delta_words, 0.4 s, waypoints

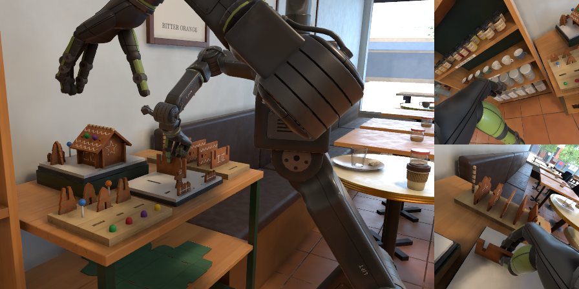R -154 355 1295, -21 97 14, 54 -1 84, 4, tips 15 37 124, 24 55 125, 6 56 125, -10 42 56, -22 41 51. L -172 49 607, 0 100 0, 98 0 -21, 96, tips 15 12 123, 21 -106 124, 4 -106 125, -13 -107 122, -28 -104 102. Base. Camera 1236, 1 22 97, 100 -2 0

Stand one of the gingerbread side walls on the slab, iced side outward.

R right 0 tipaway 0 open 9t500495500i500505500m500505500r499500501l501499501 L away 1 tipaway 0 B500500500
